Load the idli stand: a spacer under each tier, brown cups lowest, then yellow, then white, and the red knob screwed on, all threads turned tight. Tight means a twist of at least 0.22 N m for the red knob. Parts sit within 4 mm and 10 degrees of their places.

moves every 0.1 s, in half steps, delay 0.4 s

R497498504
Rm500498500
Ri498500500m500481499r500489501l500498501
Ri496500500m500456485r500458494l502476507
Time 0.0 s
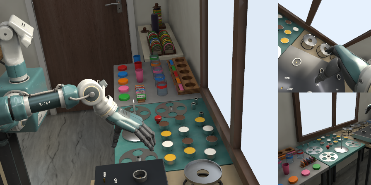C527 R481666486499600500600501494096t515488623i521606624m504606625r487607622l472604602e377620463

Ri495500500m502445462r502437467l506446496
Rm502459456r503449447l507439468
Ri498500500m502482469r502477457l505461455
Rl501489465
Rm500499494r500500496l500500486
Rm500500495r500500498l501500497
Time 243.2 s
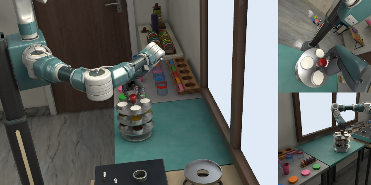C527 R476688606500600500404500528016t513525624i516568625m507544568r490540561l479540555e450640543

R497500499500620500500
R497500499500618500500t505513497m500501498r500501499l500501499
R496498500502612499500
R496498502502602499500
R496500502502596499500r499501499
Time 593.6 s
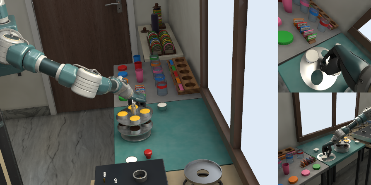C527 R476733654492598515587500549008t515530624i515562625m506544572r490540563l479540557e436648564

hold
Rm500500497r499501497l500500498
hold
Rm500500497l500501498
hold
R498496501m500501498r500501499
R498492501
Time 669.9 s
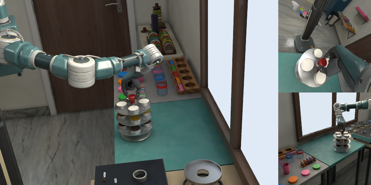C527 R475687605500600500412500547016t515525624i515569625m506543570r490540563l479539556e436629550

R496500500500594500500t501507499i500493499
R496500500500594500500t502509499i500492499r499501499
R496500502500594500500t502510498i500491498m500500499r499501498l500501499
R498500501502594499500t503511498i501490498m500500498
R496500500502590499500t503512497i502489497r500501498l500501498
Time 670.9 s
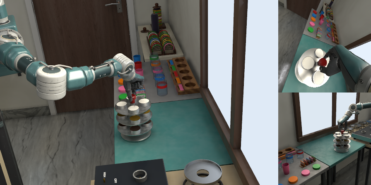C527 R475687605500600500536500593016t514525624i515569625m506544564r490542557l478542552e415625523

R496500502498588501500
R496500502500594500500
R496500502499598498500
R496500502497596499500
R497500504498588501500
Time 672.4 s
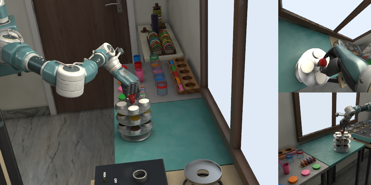C527 R475687605500600500588500453019t513523624i515570626m506545563r490543556l478542551e427632538

R497498499500396500500m500498507l501498506
R496498502500394500500t501498500m500499507r500499506l500499504
R496498502500400500500m500500505l500500503e457470457
R499498503502408499500r500499504l500500502
R501496502502416499500r500500502
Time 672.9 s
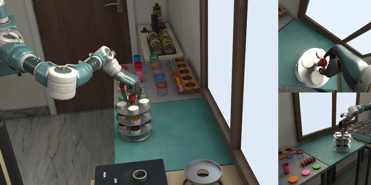C527 R475688605500600500600500496027t514518624i515576626m506544568r490542559l478541553e422630531

R498498501502422499500r500500502l501500501
R498498501502424499500l501500501
R498498501502422499500
R499498503502420499500
R497498504500414500500l500499501
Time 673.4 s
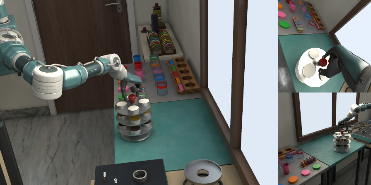C527 R475688605499600499572501569028t515517624i515577626m506543574r490541565l478540558e413624521

R496498505500406500500
R496498505500396500500
R497498504500388500500e563516573
R497498504499384498500
R496498502499382498500i500499500
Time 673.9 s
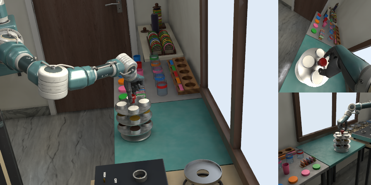C527 R475687605500600500512500599028t515517624i515577626m506543574r490541566l479539559e416625525

R496498500497394499500t500505500i500494500
R496498500498410501500e541500573
R496498500497440499500i500494500
R497498499497470499500t500504500i500494500
R497498499i500494500
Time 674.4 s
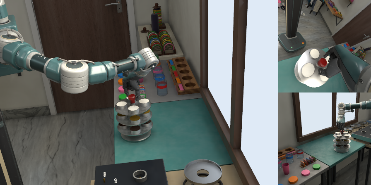C527 R475688605500600501425500567028t515517624i515576626m506543574r490541566l478539560e431630542

Rt500504500i500499500
Rt500504500
R498500501500500500500t500503499i500493498
Rt500506498i501488497m500500498r500500498l501501498
Rt501510497i502484496m500500497r500500497
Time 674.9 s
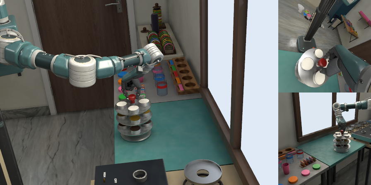C527 R475687605500600500407500536018t515523624i515569626m506543574r490541566l478539560e436629552

R498498501500502500500t501510498i502486497m500500497l501500497
R498498501500510500500m500500497r500500497l501500498
R498498501499522498500t501510498m500500497r500500497l500500498
R498498501499538498500m500500497l500500498
R500498500500552500500m500500497r500500497l500500498
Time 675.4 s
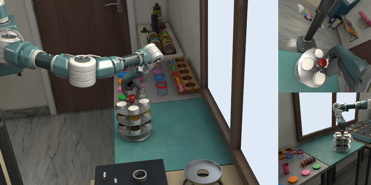C527 R475688605500600500407500536016t515524624i515568625m506543571r490541564l479540558e436630552

R500500500500568500500e471496450
R498500501502580499500m500500497r500501497l500501498
R497500499501590497500
R497500499502588499500
R497498499500570500500m500501498r500501498l500501498
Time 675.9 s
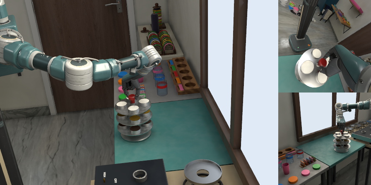C527 R475687605500600500421500561016t515524624i515568626m506543567r490540560l479540554e434630547

R497500499500548500500
R498500501500536500500
R497500499502532499500m500501499r499501499e482488478
R497500499502532499500
R497500499500538500500t502509498i502488497
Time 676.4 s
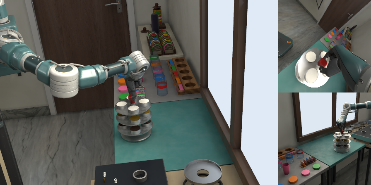C527 R475687605500600500475500597017t514524624i515568626m506544564r490542557l478541552e424629532

R497500499498558501500t502510498i502487497
R497500499499576498500
R495500498499582498500
R495500498500580500500
R496502500500578500500
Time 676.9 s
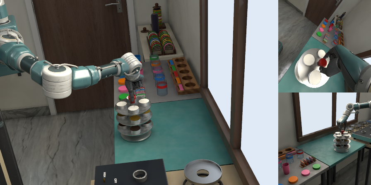C527 R475687605500600500506500600017t515524624i515568626m506545562r490543556l478541551e419626527

R496502500500580500500
R494500501500582500500
R494500501498588501500
R496500502497592499500
R496500502499596498500
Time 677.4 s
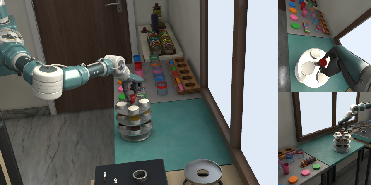C527 R475687605500600500567500574017t515524624i515568626m506545562r490543556l478541551e413624521

R495500503499594498500
R495500503500588500500
R496500502498578501500e546516553
R496498502498560501500
R496498502498542501500t502507499i501491498
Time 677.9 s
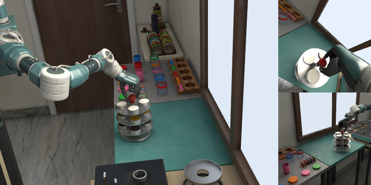C527 R475687605500600501600500506017t515524624i515568626m506545562r490543556l478541551e417627526

R495500503498524501500t500502500i500498500
Rt500499500i500501500
Ri500502500
Rt500498500i500501500
Rt500497500i500502500
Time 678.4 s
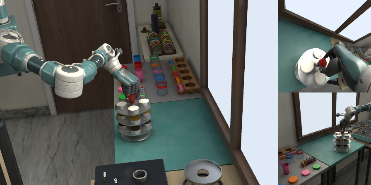C527 R475687605500600501589500454018t515523624i515568626m506545562r490543556l478541551e427632537

R498498501t500494500i500507499m500499502r500499502l500499501
R498498501500502500500t501495500i500508499m500498507r500499504l500499503
R498498501500496500500t501497500i500505499m500498507
R498498501500474500500i500501500m500499507r500499506l501499505
R497500499500448500500m500500505
R497500499500418500500m500501504r500499505
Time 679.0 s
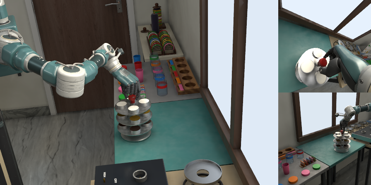C527 R475688605500600500588500453024t514520624i515573626m506545563r490542556l478541551e427632538

R496500500500398500500r500500502l500500502
R496498502500394500500r500500502e445466438
R497498504502398499500l500500502
R499496503502406499500
R499498503502414499500l501500501
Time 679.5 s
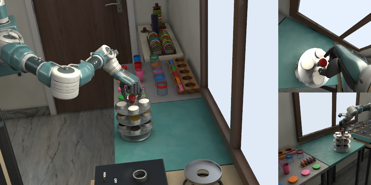C527 R475688605499600500598501482028t515517624i515577625m506543573r490540564l478539557e422630531

R498496501502422499500
R498498501502424499500e504490503
R498498501500422500500
R499498503502420499500
R497498504500414500500
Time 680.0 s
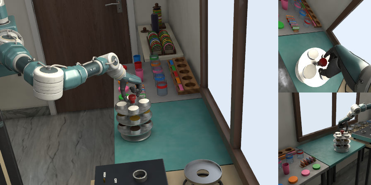C527 R475688605499600499579501562029t515517624i515577625m506544574r490540566l478539559e413624521

R497498504500406500500
R496498505500398500500
R496498505500390500500
R496498502500386500500
R497498504500382500500
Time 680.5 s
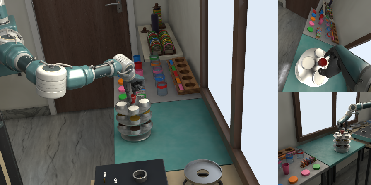C527 R475688605500600499523501597029t515517624i515577625m506544574r490540566l479539559e416625524

R496498502500390500500t500505500i500495500e555504588
R496498502497408499500
R496496500497434499500i500495500
R496500500497464499500t500503500i500495500
Rt500503500i500495500
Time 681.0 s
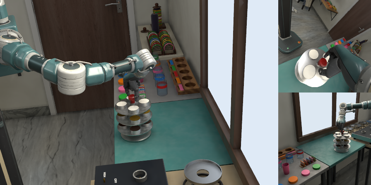C527 R475688605500600501435500576029t515517624i515577625m506544574r490540566l479539559e430630541

Rt500503500i500495500
Rt500504500i499500500
Rt500499500i500498499
Rt500503500i500494499
Rt501507499i502489498m500500497r500500497l500500498
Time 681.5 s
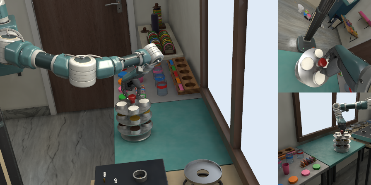C527 R475688605500600500407500536019t515523624i515570626m506544574r490540566l479539559e436630552

R498498501500506500500t501514497i502484496
R498498501500516500500t501515496i502484495m500500497r500500497l501500497
R497498499500526500500t501516496i502483495m500500497r500500497
R498498501500534500500m500500497l501501498
R498498501500542500500m500500497r500500497l500500498
R498498501500550500500t502515496m500500497l500500498
R498498501499554498500m500500497r500501497l500500498e475492457
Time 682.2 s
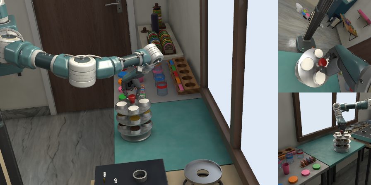C527 R475688605500600500409500541016t515525624i515568625m507544571r490540563l479540557e436630551

R498498501499552498500
R498498501502540499500m500500497r500501497l500501498
R498498501502528499500
R498498501500520500500
R498498501500518500500m500501499r500501499l500501499
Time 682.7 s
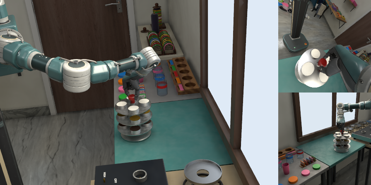C527 R475688605500600499430500571016t515525624i515568625m507544566r490540559l479540554e431630543

R497498499500518500500
R496498500500518500500
R496498502500518500500
R498498501500518500500
R498498501501518497500
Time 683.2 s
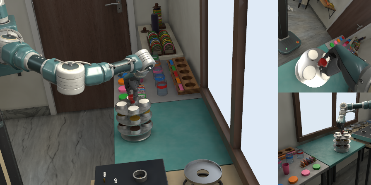C527 R475688605499600500450500586016t515525624i515568625m507544563r490541557l478541552e428629538

R496498502501518497500
R497498499500518500500
R498498501500520500500
R498500501500530500500
R496498500500542500500
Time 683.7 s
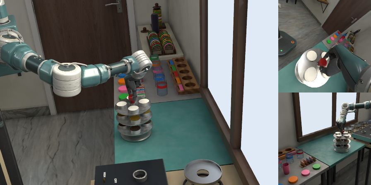C527 R475688605500600500464500593016t515525624i515568625m507545563r490542556l478542551e425629534

R496498500500538500500
R498498501500528500500
R498498501500520500500
R498498501500518500500t504515497r500501499
R496498502499518498500
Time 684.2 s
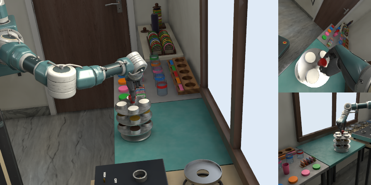C527 R475687605500600500486500599016t514525624i515568625m507545563r490542556l478542551e421628530

R496498502499520498500
R496500500500530500500e484486483
R497500499500542500500
R496498502500492500500
hold
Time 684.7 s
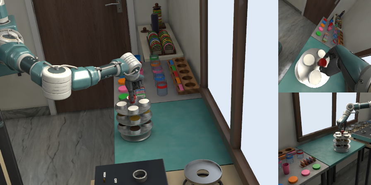C527 R475687605500600500506500600016t515525624i515568625m507545563r490543556l478542551e418627527

hold
hold
hold
R494500501499506498500t500515496
R492500502501516497500
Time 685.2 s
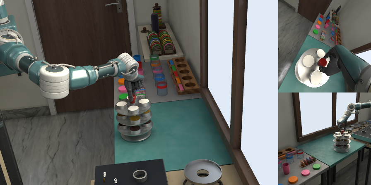C527 R475687605500600500512500599016t517525625i515567625m507545563r490543555l478542551e418626526

R492500502502526499500
R494500501500534500500
R496500500500540500500
R496500502500546500500
R496500500500548500500
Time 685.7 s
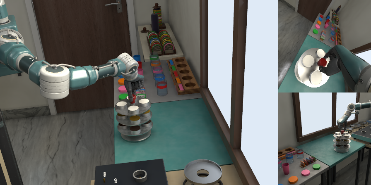C527 R475687605501600500516500599016t516525624i515567625m507545563r490543555l478542551e417625525

R496500500500546500500
R496498502500498500500
Rt506515496
hold
hold
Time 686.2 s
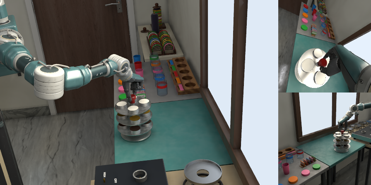C527 R475687605501600500549500587016t513525624i515568625m507545563r490543555l478542551e413624522

hold
R496500502500496500500
R495500503500494500500t504523493i504476492m500500501r499500501
R495500503500492500500t504529490i505470489
R495500503500494500500t503523493i504477492
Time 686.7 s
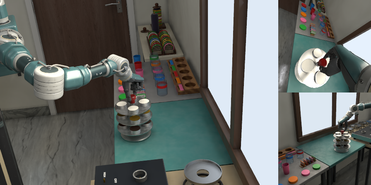C527 R475687605500600500548500588016t515525624i515568625m507545563r490543555l478542551e413624522

R495500503500494500500t501508498i501492498m500500499r500500499
Rt500499500i500501500r501500499
Rt500498500i500502500
R496500502500496500500t500498500i500502500
R496500502500480500500t500498500i500502500
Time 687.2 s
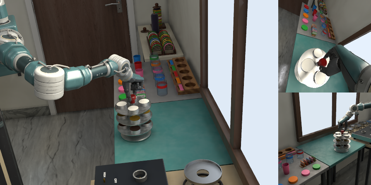C527 R475687605501600500544500590016t516525624i515567625m507545563r489543556l478542551e414624522

R499498503500460500500t500494500i500505500m500500502r500499501l500499501
R499498503498436501500i500506500m500499506r500497503
R499498503498418501500r500498506l501498505
R497498504500408500500m500500506l501499503
R496498502500404500500m500500506r500500503l501499506e551514559
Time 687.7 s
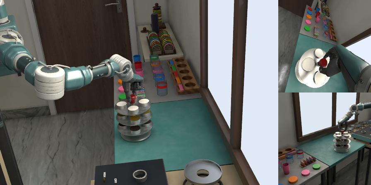C527 R475688605500600500535500594021t515522624i515571625m507545562r491543556l478542551e414625523

R496498502500404500500r500500502
R498498501500406500500m499499503r499500502
R496498502500420500500l500500502
R498498501499436498500t500503500i500497500m500500501r500500503
R498498501499456498500t500505500i500495500
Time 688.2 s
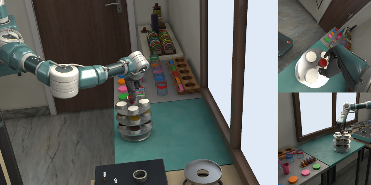C527 R475688605500600500464500593028t515517624i515577625m507544572r491540562l479539557e423629532

R497498499497472499500i500495500r500500502e516494526
R496498500497486499500t500504500i500495500
Rt500503500i500495500
R496500502500498500500t500503500i500495500
Rt500499500i500495500
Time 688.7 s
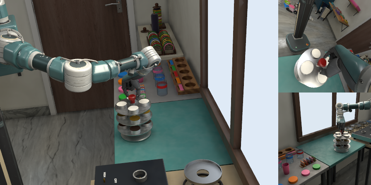C527 R475688606500600501419500559023t515520624i515573625m506544574r490540565l479539560e433631546

Rt500505499i500494499
Rt501516496i502485495m500500498r500500498l500500498
Rt502526492i504476491m500500497r500500497l501500497
Rt502528491i504474490m500500497
Rt503528491i505474490m500500497r500500497l501501497
R497500499500502500500t503528491i505473490m500500497r500500497
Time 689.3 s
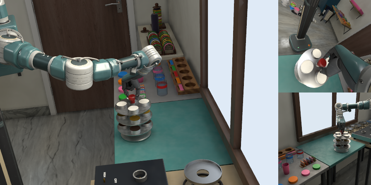C527 R475687606500600500417500555018t515523624i515568626m507544574r490540566l479539560e434630548

R497504499500508500500t503529490i505472489m500500497l500500498
R495508498500516500500t503530490i501471488m500500497r500500497l500500498
R495510498498524501500t504529490i500471488m500500497l500500498
R495508496498532501500t509529490i495472488m500500497r500501497l500501498
R497508499499538498500t513529490m500500497l500501498
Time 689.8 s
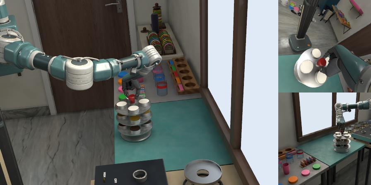C527 R475688606500600501417500556015t515525624i519567625m507544569r490540561l479540555e434630548

R499508503499544498500
R498506501500546500500t513530490i503472489m500501498r500501499l500501498
R497508499501546502500
R496508500500548500500
R496506500500542500500i503473489r499501499
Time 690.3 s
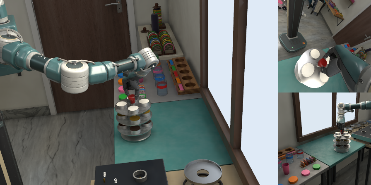C527 R475688606501600500434500575015t511525624i517566625m507544564r490541557l478541552e431630543

R496506500500530500500
R496506502500520500500
R496508502500516500500t512531489r500501500
R496508500500516500500
R496506500501518502500
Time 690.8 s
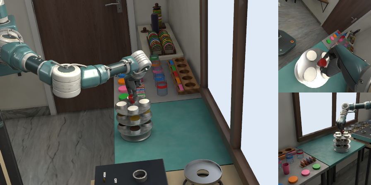C527 R475688606500600500465500594015t512525624i515566625m507545563r490542556l478542551e425630535

R496498502500498500500
hold
hold
hold
hold
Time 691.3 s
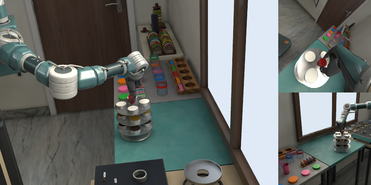C527 R475688606500600500478500597015t513525624i516566625m507545563r490543556l478542551e423629532

R496500502500502500500
R496502502500506500500
R496504502500508500500
R496506500500514500500
R496508500500518500500
R496506500500518500500
R496506502500514500500
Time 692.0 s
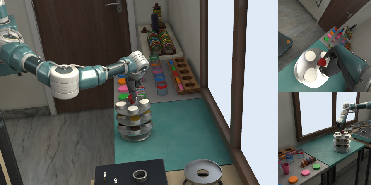C527 R476688606501600500473500596016t515524624i516566625m507545563r490543556l478542551e423630532

R496506502500512500500
R496506502500510500500
R496506500500510500500t512531489
R496506500501510502500
R495506503501510502500
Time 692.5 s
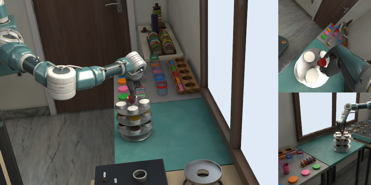C527 R476688606501600500484500599016t514525624i516566625m507545563r490543556l478542551e422629530

R495506503500510500500
R494506501500510500500
R494504501500510500500
R495506503500510500500
R495506503500510500500
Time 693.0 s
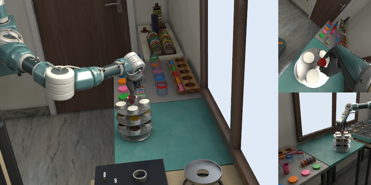C527 R476688606500600500492500600016t515524624i516566625m507545563r490543556l478542551e421629529

R496498502500500500500
hold
hold
hold
hold
